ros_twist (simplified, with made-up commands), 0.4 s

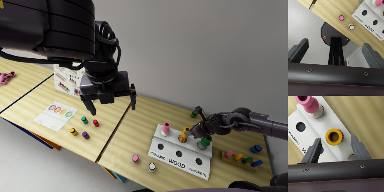R 405 -321 1008, 37 18 -91, 43 -90 0, 59. L 375 39 1336, 0 0 -100, 0 -100 0, 110. Base. Camera 133 -16 1652, 65 -11 -75, -16 -99 0

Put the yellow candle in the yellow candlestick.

right_twist: {linear: {x: -0.116, y: -0.156, z: 0.039}, angular: {x: -0.03, y: 0.03, z: 0.09}}
right_gripper: {position: 0.037}
left_twist: {linear: {x: -0.001, y: 0.000, z: 0.000}, angular: {x: 0.00, y: 0.00, z: 0.00}}
left_gripper: {position: 0.110}
cmd_vel: {linear: {x: 0.000, y: 0.000}, angular: {z: 0.000}}
